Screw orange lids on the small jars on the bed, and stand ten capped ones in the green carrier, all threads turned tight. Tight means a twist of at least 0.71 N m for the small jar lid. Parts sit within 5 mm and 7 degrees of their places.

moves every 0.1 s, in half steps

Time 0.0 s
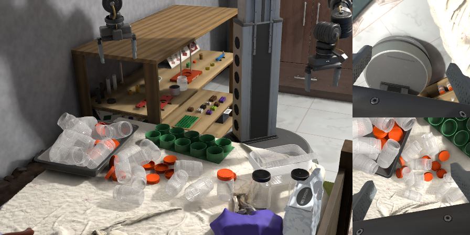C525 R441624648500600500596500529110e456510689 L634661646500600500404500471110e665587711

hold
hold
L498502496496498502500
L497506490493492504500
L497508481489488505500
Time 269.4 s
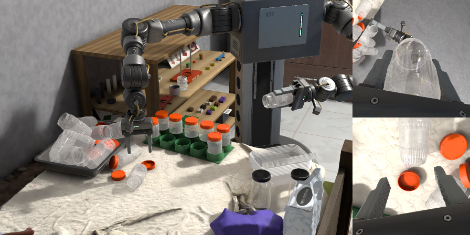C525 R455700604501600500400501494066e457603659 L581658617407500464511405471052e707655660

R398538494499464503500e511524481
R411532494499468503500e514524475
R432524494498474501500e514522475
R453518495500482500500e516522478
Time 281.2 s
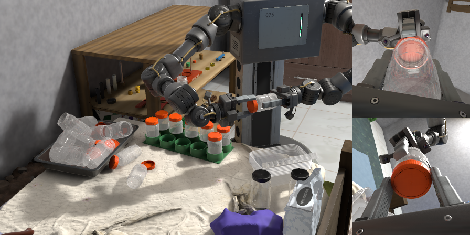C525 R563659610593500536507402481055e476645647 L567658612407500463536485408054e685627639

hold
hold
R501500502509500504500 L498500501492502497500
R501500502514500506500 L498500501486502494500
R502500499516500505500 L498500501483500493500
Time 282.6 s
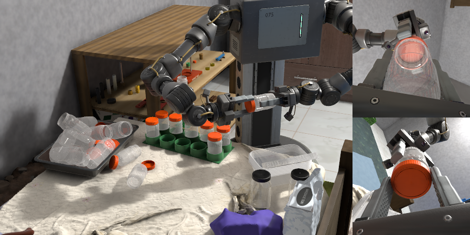C525 R559659611594500534511405472055e474645650 L563658613406500466533476409053e682626637

L494500501 B500500442
B500500438
B500500442
B500500454
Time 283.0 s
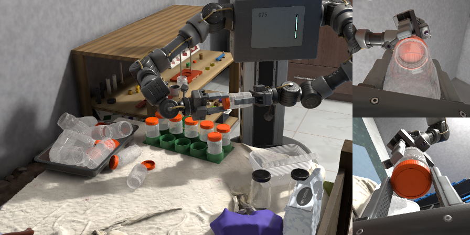C525 R540659619598500519506405471055e462645673 L545659620402500481518476405053e664626624

B500500471
hold
R505500497 L504500498
hold
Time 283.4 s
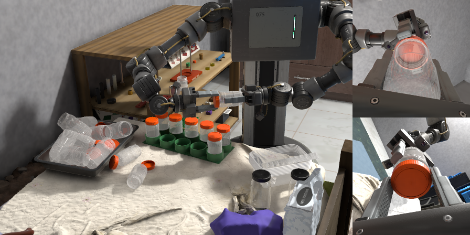C525 R532659624599500512504405470055e459645681 L536659624401500488511476404053e658626621

hold
hold
R500500500500500500500 L500500500500500500523
hold
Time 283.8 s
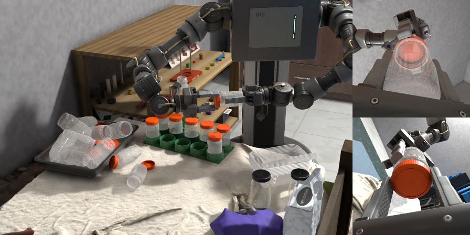C525 R533659624599500512504405470055e459645680 L537659624401500488512476404053e658626621

hold
hold
hold
hold
R500498500497500499500
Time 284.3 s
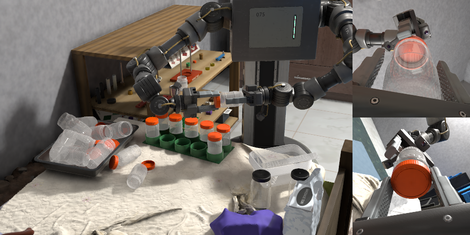C525 R533659623599500512504405470055e459645680 L537659624401500488512476404076e658626621

R500498500479500497500 L510500502e516508501
R500500500453500495500 L524498503e535516502
R501500502421500491500 L550498506e557512502
R503500501400500488500 L572500508
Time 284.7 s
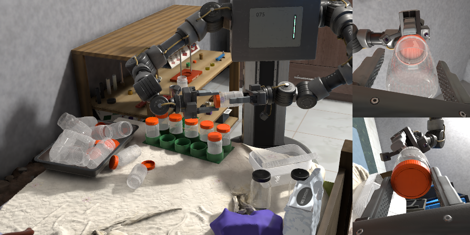C525 R533659623599500512500400502055e458644681 L542659625401500488512476404076e665628621

R500500500391500488500 L586500510
R500500500391500488500 L590500510e596506512
R500500500404500488500 L576498508500502500500e584510515
R500498500421500491500 L557500507502502499500
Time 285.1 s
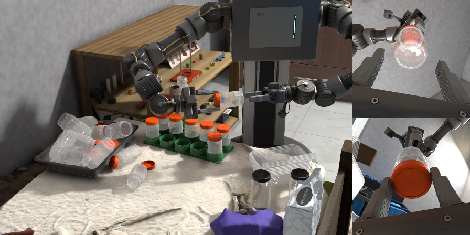C525 R533659623599500512492429570055e455640681 L560659627401500488512476404076e683629624

R497500504452500498500 L530498505521502503500
R490504507479500506500 L510500502547500505500
R482508514494500514500 L500500500574500509500e507512505
R477510521498500523500 L500500500594500513500
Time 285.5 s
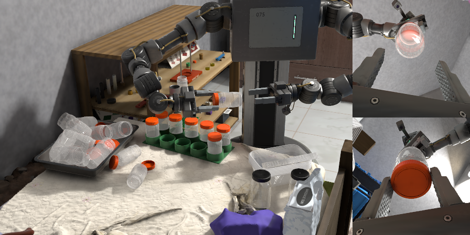C525 R532659624599504512492446584055e453636683 L564658627401500488512498401076e688631625

R469512527496500531500 L500500500606500513500e508516507
R464514530497500538500 L500500500609500512500
R460514532496500540500 L500498500609500512500
R458516533496498540500 L501500502611500511500e511516508
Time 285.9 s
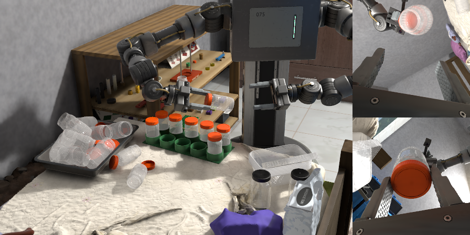C525 R524662631595531511507449586055e448627688 L563658627401500489508575434076e690634627

R458514533495498539500 L502500499609500512500
R456514533495500539500 L500500500609500512500e506514508
R458514533498500539500 L500500500607500513500
R457514531498500539500 L500500500607500513500e506514508
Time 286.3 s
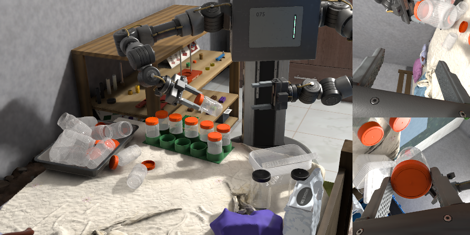C525 R515665638582556510520456587055e445619693 L563658627401500489499600506076e692638629

R457514531495500539500 L502502499609498512500
R456514532495498539500 L500498500609498512500e508514507
R454512533496498540500e493466522 L501498502609500512500
R454512533496500540500e491466518 L500498500608500514500
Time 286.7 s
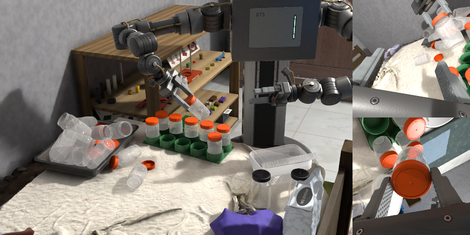C525 R507668643566575508530465589055e443613698 L563658627401500488492573568076e693641630

R455510530495500539500e494472519 L500500500607500513500
R455510530497500538500e496474513 L500500500609500512500
R455510530497500538500e495472512 L500500500605500512500
R456510529497500538500e499470512 L500500500601500513500
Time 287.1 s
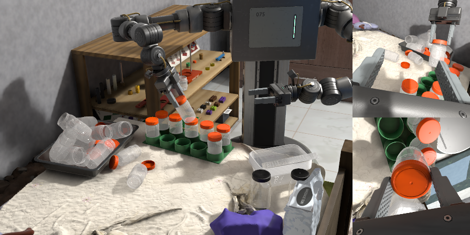C525 R496671650539592504539479590055e441607701 L563658627401500488488494599076e694645632

R459508530496500536500e498464510 L500500500598500511500e501512506
R460506527497500533500e500458509 L502500499593500511500
R462506526497500533500e503458501 L501500502593500511500
R463506524498500530500e505458497 L501500502600500512500
